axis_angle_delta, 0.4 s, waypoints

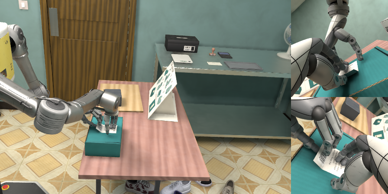R 611 -22 104, -5 -8 -100, 14 99 -9, 41, tips 14 23 134, 25 80 136, 6 81 136, -11 79 131. L 551 5 115, 63 0 -78, -78 -3 -63, 13, tips 16 -36 134, 25 -64 136, 6 -65 136, -12 -65 131. Base. Camera 665 -1244 922, 9 89 -45, 99 -6 8

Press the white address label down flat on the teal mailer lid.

right position: 0.0 -0.1 -2.3; rotation: -0.97 0.24 -0.06 2.0; gripper: 4.1; thumb: 0.0 0.0 0.1; index: 0.0 -0.1 0.0; middle: 0.0 -0.1 0.0; ring: 0.0 0.0 0.0
left position: 0.0 0.1 -0.1; rotation: -0.47 0.88 0.11 0.1; gripper: 1.2; thumb: 0.0 0.0 0.0; index: 0.0 0.1 -0.1; middle: 0.0 0.0 0.0; ring: 0.0 0.0 0.0
base: 0.0 0.0 0.0
